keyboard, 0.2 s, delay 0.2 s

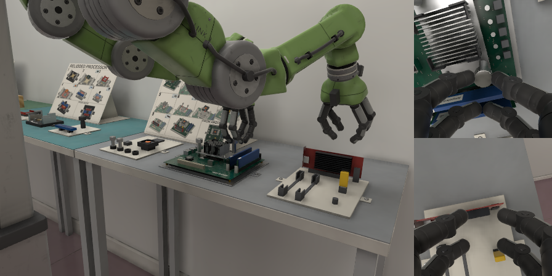R 338 172 741, 30 90 30, 71 0 -71, 30, tips 18 -23 147, 18 23 147, -18 23 147, -18 -23 147. L 96 234 900, 5 100 -5, 78 0 63, 15, tips 18 15 147, 18 -16 147, -18 -8 144, -18 8 144. Base. Camera 1192, 0 25 97, 100 -1 0

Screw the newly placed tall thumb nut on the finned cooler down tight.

L> a7 w1 e26 x15
